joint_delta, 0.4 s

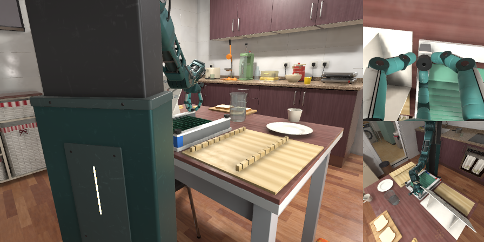R joints 5 43 62 27 -70 140, 672 3 87, 6 3 -100, -83 -55 -7, 30, tips 0 -23 153, 20 12 153, -20 11 154. Torso joints 648. Base. Camera -450 -238 322, 93 25 -26, 26 -97 -2

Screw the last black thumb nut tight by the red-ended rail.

R520564373617411221479t500504499i496498499m505497498 B500500500
